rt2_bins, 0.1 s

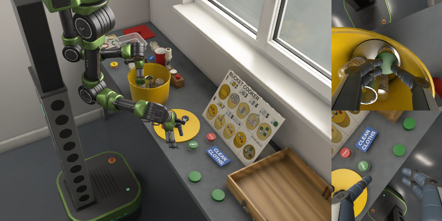R 312 -469 959, 25 -27 -93, -75 -66 -1, 66, tips 0 -42 146, 12 41 147, -12 41 147. L 384 83 918, 1 0 -100, 44 90 0, 16, tips 0 17 145, 12 -17 147, -12 -17 147. Base. Camera -252 -1405 2152, 35 65 -68, 88 -48 -1

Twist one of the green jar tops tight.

0 128 128 128 128 128 128 122 128 128 128 128 128 128 128 128 128 128 128 128 127 128 95 220 128 128 128 128 128 128 128 128 128 128 128 128
